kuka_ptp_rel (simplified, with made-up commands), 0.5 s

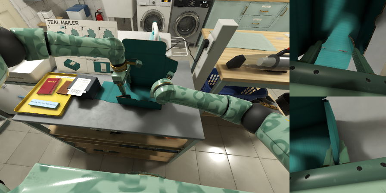R joints 64 18 -83 99 60 -107 117, 510 -43 33, 54 -5 -84, -7 -100 2, 8. L joints 99 30 -113 86 121 -77 -22, 518 147 76, -2 -11 -99, -99 10 1, 75. Torso joints 359. Base. Head 6 53. Camera 131 7 527, 59 7 -80, 11 -99 0

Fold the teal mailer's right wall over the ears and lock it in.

R: PTP_REL {A1 -1.25, A2 -0.01, A3 -0.79, A4 -1.78, A5 -2.57, A6 2.91, A7 -1.43}
R: GRIP(8.2)
L: PTP_REL {A1 -0.11, A2 -0.07, A3 0.05, A4 -0.30, A5 0.10, A6 -0.05, A7 -0.22}
L: GRIP(75.7)
